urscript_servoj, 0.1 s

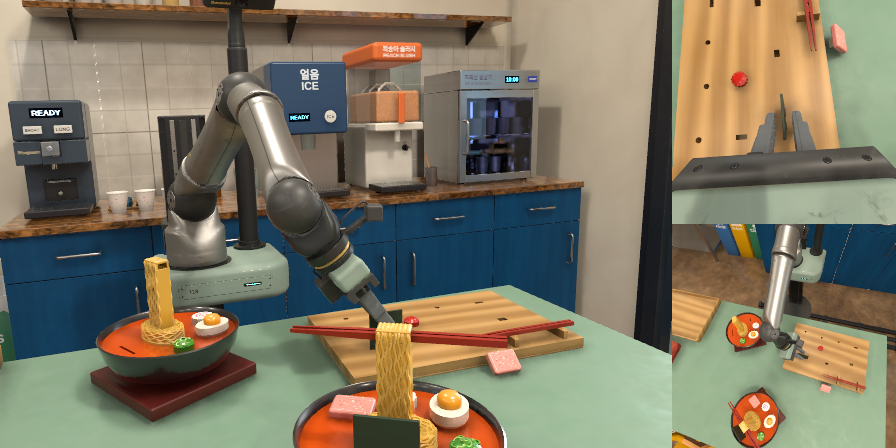R joints -18 49 -16 75 54 63 71, 672 217 925, 3 57 -82, 100 -4 1, 20. Torso joints 500. Base. Camera 1393 -101 1224, -93 32 -19, 33 94 -3
servoj([-0.3073, 0.8636, -0.2804, 1.3036, 0.9484, 1.0983, 1.2383])
rq_move(208)
set_torso([0.500])
set_base([0.000, 0.000, 0.0000])

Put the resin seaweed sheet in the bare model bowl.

servoj([-0.3262, 0.8774, -0.3014, 1.3054, 0.9736, 1.0949, 1.2254])
